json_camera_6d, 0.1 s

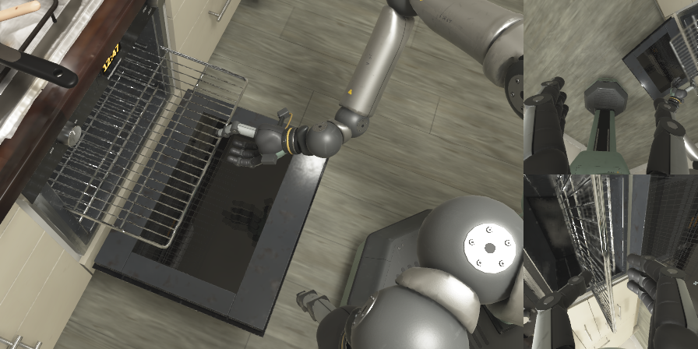R -74 -74 1158, -89 0 46, 39 53 75, 52, tips 0 -37 145, 23 32 147, 0 32 147, -23 32 147. L 81 209 551, -8 41 91, -40 -85 34, 126, tips 0 76 145, 23 -74 147, 0 -74 147, -23 -74 147. Camera 1578, 8 -40 -91
{"right": {"position": [-0.074, -0.074, 1.158], "rotation": [0.248, -0.848, 0.469, 0.392, 0.530, 0.752], "gripper": 0.052, "thumb": [0.000, -0.037, 0.145], "index": [0.023, 0.032, 0.147], "middle": [0.000, 0.032, 0.147], "ring": [-0.023, 0.032, 0.147]}, "left": {"position": [0.081, 0.209, 0.551], "rotation": [-0.912, 0.340, -0.232, -0.403, -0.849, 0.342], "gripper": 0.126, "thumb": [0.000, 0.076, 0.145], "index": [0.023, -0.074, 0.147], "middle": [0.000, -0.074, 0.147], "ring": [-0.023, -0.074, 0.147]}}

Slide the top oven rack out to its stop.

{"right": {"position": [-0.047, -0.077, 1.127], "rotation": [0.247, -0.849, 0.468, 0.391, 0.529, 0.753], "gripper": 0.052, "thumb": [0.000, -0.035, 0.146], "index": [0.023, 0.033, 0.147], "middle": [0.000, 0.033, 0.147], "ring": [-0.023, 0.033, 0.147]}, "left": {"position": [0.081, 0.209, 0.551], "rotation": [-0.911, 0.340, -0.232, -0.403, -0.848, 0.343], "gripper": 0.126, "thumb": [0.000, 0.076, 0.145], "index": [0.023, -0.074, 0.147], "middle": [0.000, -0.074, 0.147], "ring": [-0.023, -0.074, 0.147]}}
